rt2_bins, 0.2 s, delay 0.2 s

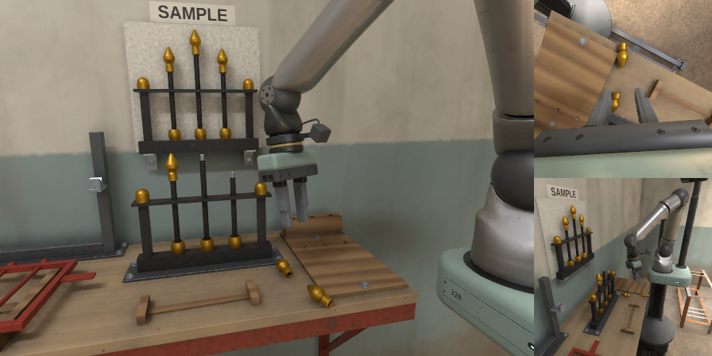R 387 -149 130, -8 17 -98, 86 51 2, 33. Base. Camera 550 364 312, -21 -96 -19, -98 21 -1

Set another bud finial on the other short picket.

0 121 143 105 149 139 124 177 128 128 128
